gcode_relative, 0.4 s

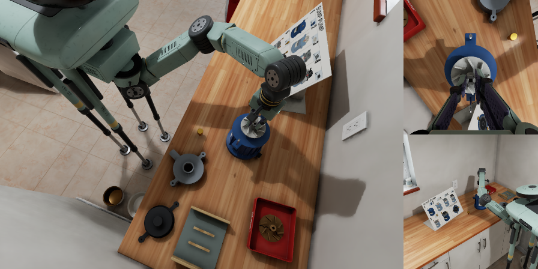R 758 22 200, 0 0 -100, -95 30 0, 16. Base. Camera 725 -351 798, -17 37 -91, 89 46 2

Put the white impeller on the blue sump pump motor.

G91 G1 X0.5 Y-0.3 Z-3.3 A0.0 B0.0 C0.0 S9.6
